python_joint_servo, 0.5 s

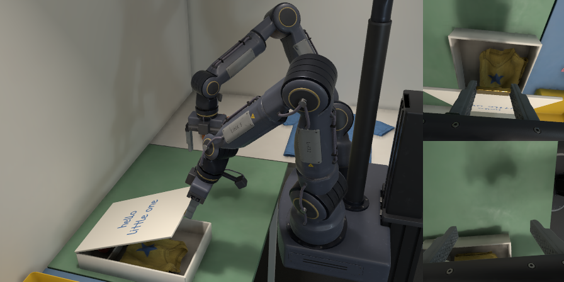R joints -13 34 22 99 -33 65 -39, 422 -38 231, 0 0 -100, -100 -1 0, 110. L joints -23 6 -19 133 -44 27 38, 385 219 206, 37 0 -93, 0 100 0, 50. Torso joints 558. Base. Camera 13 1131 984, 28 -82 -50, -95 -30 -3
right.servo_j([-0.226, 0.591, 0.393, 1.731, -0.567, 1.134, -0.682])
right.gripper.move(0.110)
left.servo_j([-0.401, 0.101, -0.332, 2.315, -0.766, 0.472, 0.656])
left.gripper.move(0.050)
torso.move(0.558)
base.move(0.000, 0.000, 0.000)

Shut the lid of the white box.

left.servo_j([-0.379, 0.284, -0.407, 2.377, -0.866, 0.300, 0.761])
left.gripper.move(0.046)
